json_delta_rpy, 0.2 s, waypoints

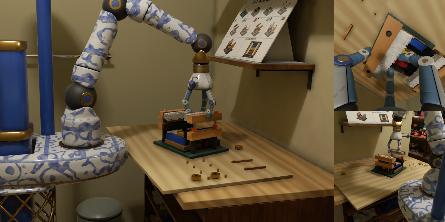R 483 -63 161, 2 -2 -100, -36 93 -2, 52, tips 0 -48 147, 22 16 144, -22 16 144. Base. Camera -7 -1385 445, 26 95 -20, 97 -26 3

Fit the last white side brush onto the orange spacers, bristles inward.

{"arm": {"position": {"x": -0.4, "y": 0.1, "z": -13.3}, "rotation": {"roll": 0.5, "pitch": 0.3, "yaw": -0.1}, "grip": 0.26, "thumb": {"thumb_x": 0.0, "thumb_y": 21.5, "thumb_z": -4.4}, "index": {"index_x": -1.2, "index_y": -13.6, "index_z": -3.0}, "middle": {"middle_x": 1.1, "middle_y": -13.8, "middle_z": -3.0}}, "base": {"forward": 0.0, "left": -0.1, "turn_left": 0.0}}
